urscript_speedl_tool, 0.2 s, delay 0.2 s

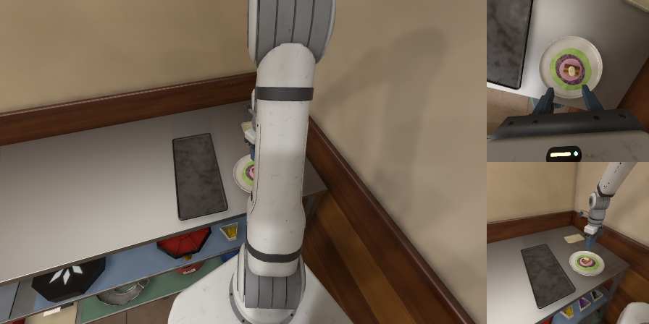R 61 607 556, 0 100 0, 78 0 62, 55. Base. Camera 748, 0 76 65, 100 0 0

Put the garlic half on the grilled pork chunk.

speedl(in_tool([-0.057, -0.047, -0.073, 0.00, 0.00, 0.00]), a=5)
rq_move(129)
set_base([0.000, 0.000, 0.00])
